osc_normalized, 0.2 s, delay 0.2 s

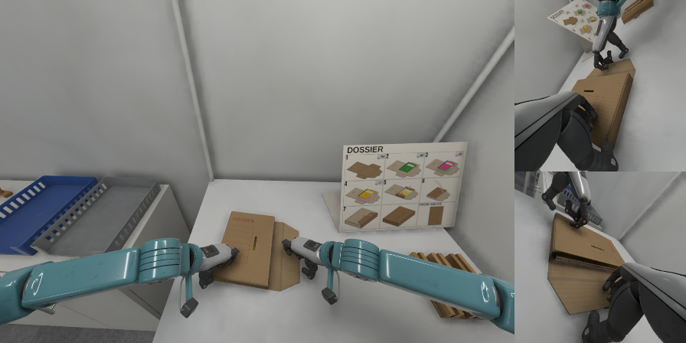R 389 -116 853, 2 10 -99, 77 63 7, 29, tips 17 17 107, 16 78 107, 6 44 74. L 351 104 879, -4 3 -100, -73 69 5, 30, tips 16 -16 107, 16 -78 107, 6 -43 74. Base. Camera 137 1 1422, 77 1 -64, 1 -100 0

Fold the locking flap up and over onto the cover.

[0.006, 0.032, -0.002, 0.000, 0.000, 0.000, 0.39, 0.000, 0.000, 0.000, 0.000, 0.000, 0.000, 0.000, 0.000, 0.000, 0.000, 0.000, 0.000, 0.000, 0.000, 0.000, 0.36, 0.000, 0.000, 0.000, 0.000, 0.000, 0.000, 0.000, 0.000, 0.000, 0.000, 0.000, 0.000]
